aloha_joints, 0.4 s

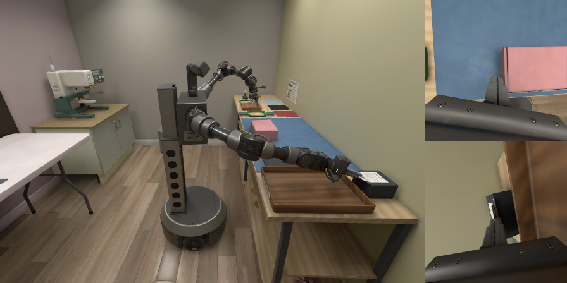R joints 87 56 -104 64 -4 -20 10, 797 -599 83, 93 -24 -29, -29 3 -96, 0. L joints 133 37 -117 107 -66 17 -39, 563 252 184, 32 -12 -94, -34 -94 1, 2. Torso joints 587. Base. Camera 100 -1305 615, 5 90 -42, 100 -6 -2
[2.319, 0.648, -2.040, 1.874, -1.156, 0.298, -0.678, 0.02, 1.516, 0.979, -1.816, 1.120, -0.075, -0.358, 0.180, 0.00, 0.587, 0.000, 0.000, 0.000]

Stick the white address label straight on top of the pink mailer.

[2.319, 0.648, -2.040, 1.874, -1.156, 0.298, -0.678, 0.05, 1.566, 1.008, -1.794, 1.173, -0.140, -0.376, 0.174, 0.00, 0.587, 0.000, 0.000, 0.000]
